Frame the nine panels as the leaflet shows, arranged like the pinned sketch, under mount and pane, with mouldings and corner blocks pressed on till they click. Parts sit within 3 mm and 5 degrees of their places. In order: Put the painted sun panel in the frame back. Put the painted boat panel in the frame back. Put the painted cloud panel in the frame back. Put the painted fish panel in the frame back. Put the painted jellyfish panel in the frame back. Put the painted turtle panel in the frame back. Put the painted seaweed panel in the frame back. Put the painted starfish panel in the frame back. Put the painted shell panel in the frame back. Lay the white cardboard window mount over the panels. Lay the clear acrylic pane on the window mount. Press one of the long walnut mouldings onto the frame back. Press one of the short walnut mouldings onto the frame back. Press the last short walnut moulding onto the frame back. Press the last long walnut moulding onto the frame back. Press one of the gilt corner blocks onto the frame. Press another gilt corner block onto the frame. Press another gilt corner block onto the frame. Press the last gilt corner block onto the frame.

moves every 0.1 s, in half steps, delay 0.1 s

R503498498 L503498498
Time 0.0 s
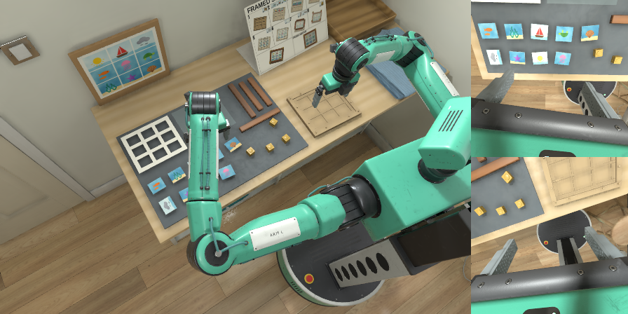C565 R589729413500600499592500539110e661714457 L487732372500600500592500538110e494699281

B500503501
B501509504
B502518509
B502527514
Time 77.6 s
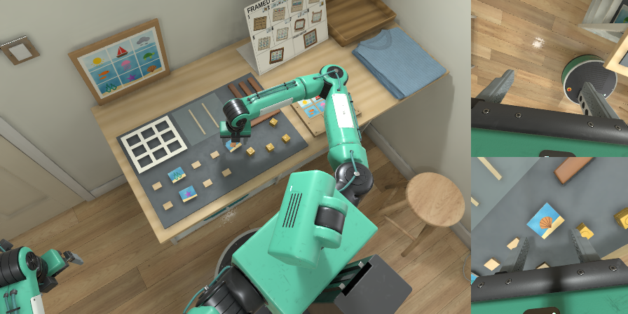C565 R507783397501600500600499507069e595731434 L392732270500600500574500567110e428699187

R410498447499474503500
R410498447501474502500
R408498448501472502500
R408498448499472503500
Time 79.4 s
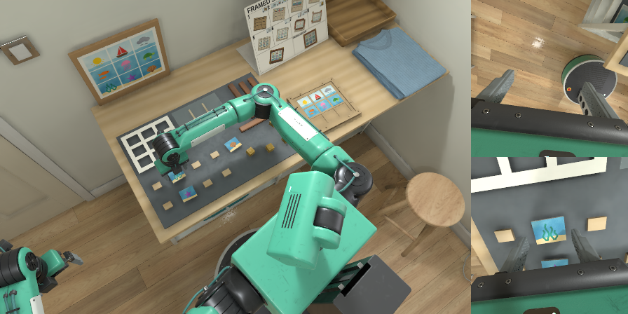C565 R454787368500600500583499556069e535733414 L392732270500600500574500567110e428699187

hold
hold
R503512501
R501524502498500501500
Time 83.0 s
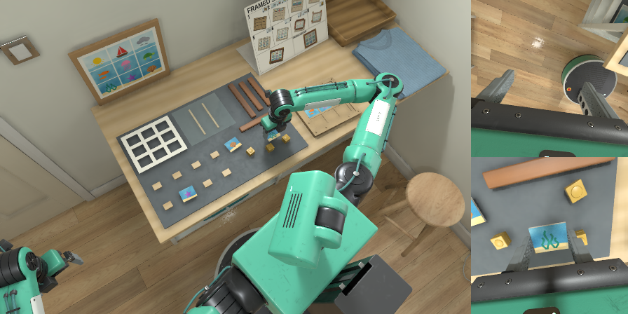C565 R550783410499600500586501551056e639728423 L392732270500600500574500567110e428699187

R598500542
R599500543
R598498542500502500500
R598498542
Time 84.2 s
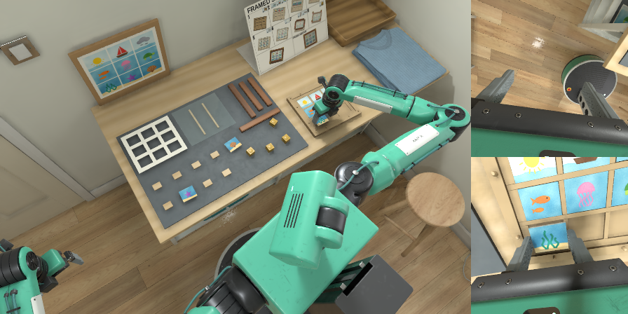C565 R601792432499600499587502549056e680720386 L392732270500600500574500567110e428699187

hold
hold
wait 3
R499498498
hold
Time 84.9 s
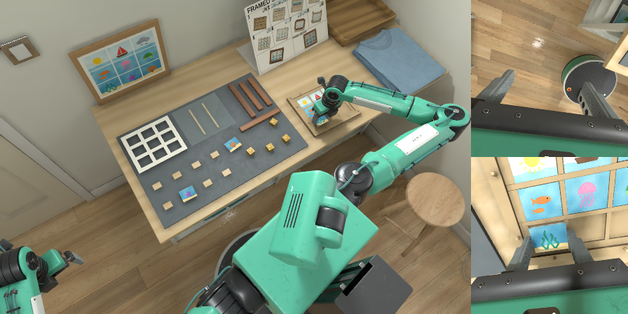C565 R601792432499600499587501549056e680720386 L392732270500600500574500567110e428699187

hold
hold
R500502496496500500500
R497504495492500502500
R499506498
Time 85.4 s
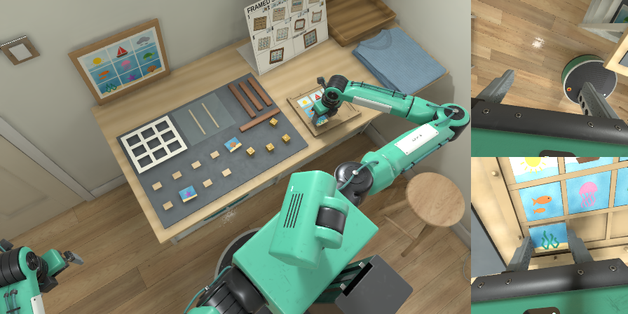C565 R600793431499600498587502549056e679720386 L392732270500600500574500567110e428699187

R502506499
R503504501
hold
R501500502504500500500
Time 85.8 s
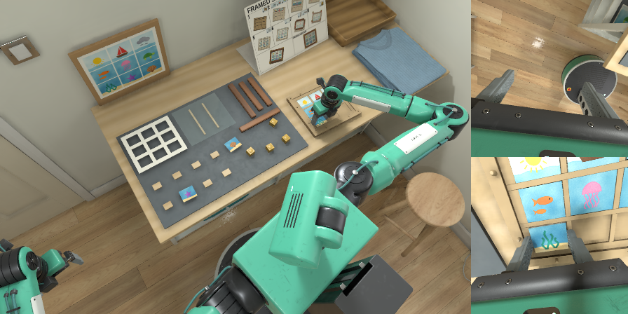C565 R600794432498600496587504549056e679720387 L392732270500600500574500567110e428699187

R500500500506500499500
R502500499504500500500
hold
hold
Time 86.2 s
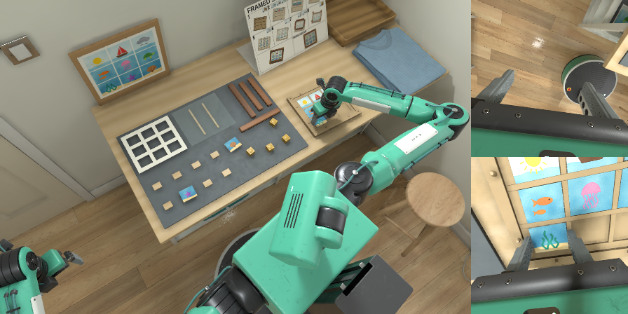C565 R600794432498600499587502549056e679720387 L392732270500600500574500567110e428699187

hold
hold
R502500499
hold
R502500499502500499504
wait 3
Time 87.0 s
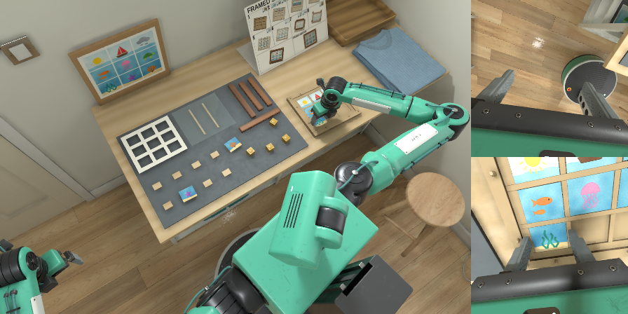C565 R600794432499600500587501549060e679720387 L392732270500600500574500567110e428699187

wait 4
R503500498
hold
hold
hold
R502488499
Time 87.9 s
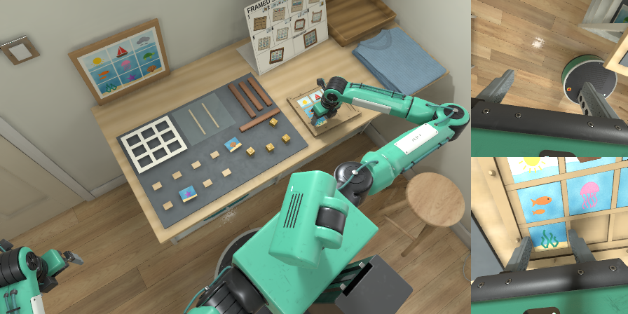C565 R600794432499600500587501549060e680719386 L392732270500600500574500567110e428699187

R498472497
R479452485
R456444470500500500503
R435460458
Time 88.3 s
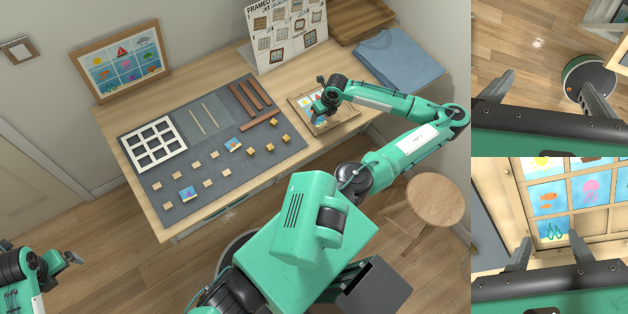C565 R597787430499600500587501549060e680720386 L392732270500600500574500567110e428699187

R420482448
R413494445
R413498445
R415500444
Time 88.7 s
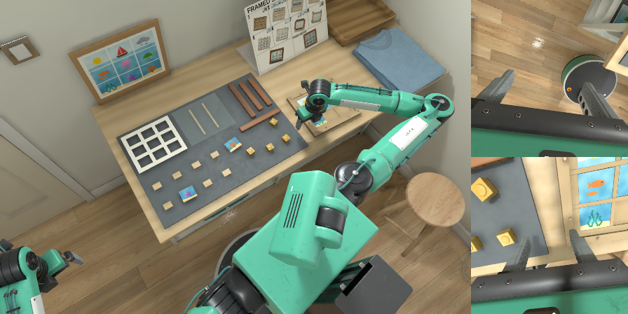C565 R579783419499600500587501549063e672722397 L392732270500600500574500567110e428699187

R415500444498500501503
R415498444e413516573
R413498445e402512571
R413498445
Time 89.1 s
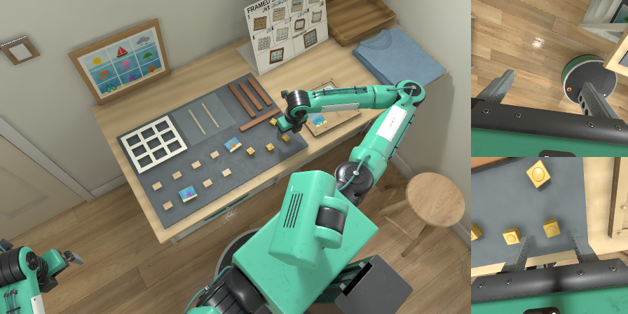C565 R559783407499600499587501549066e655726414 L392732270500600500574500567110e428699187

R414500442
R415498444501500502500
R415498444501500502503
R415498444e371510534
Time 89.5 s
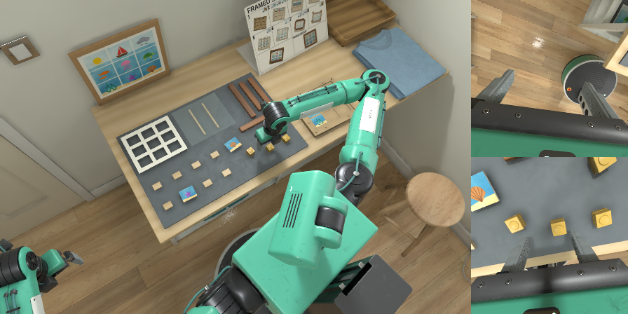C565 R539783394499600500587501548066e630730427 L392732270500600500574500567110e428699187

R415498444e373506525
R415498444500498500500e372504516
R415500444
R415498444
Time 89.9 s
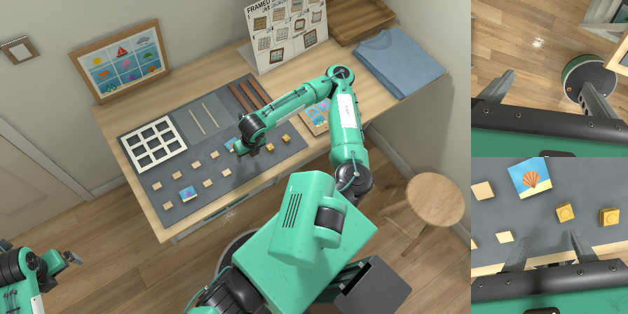C565 R520783382500600500587500549066e600731434 L392732270500600500574500567110e428699187

R416498446
R416498446
R416498446
R418498445
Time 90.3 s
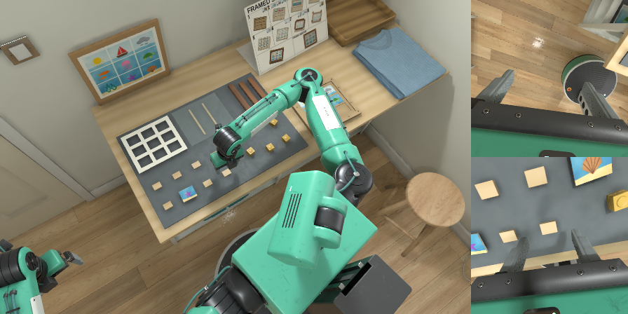C565 R500783370500600500587500549069e573733431 L392732270500600500574500567110e428699187

R417498443e397496461
R416500446
R417500447
R421504450
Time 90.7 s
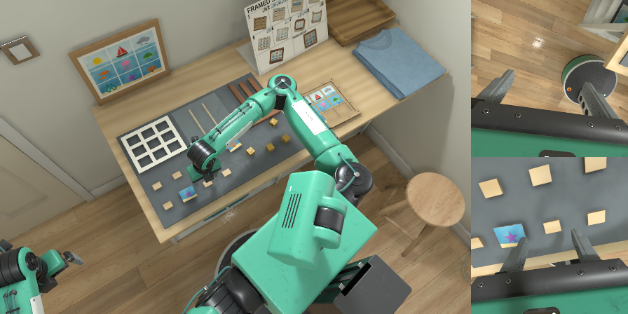C565 R480783358500600500587500549069e550733423 L392732270500600500574500567110e428699187

R430510454
R454518470
R480520486
R496512498
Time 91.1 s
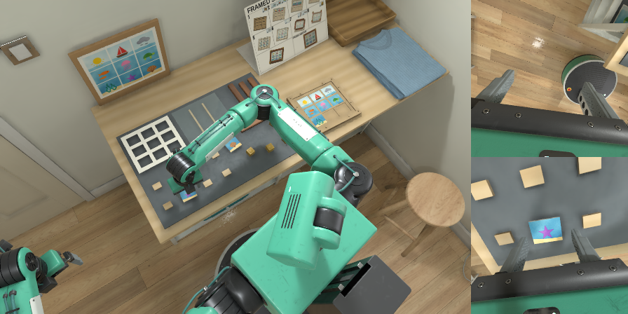C565 R467786349500600500587500549069e535735414 L391733270500600500574500567110e428699187

hold
R503500501500500500500
hold
R502500499
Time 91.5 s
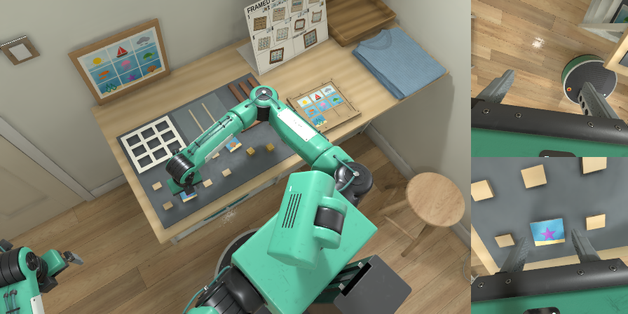C565 R466787349500600500587500549069e534736413 L392732270500600500574500567110e428699187

R501510497
R501522497
R501524497500502500500
R500520500
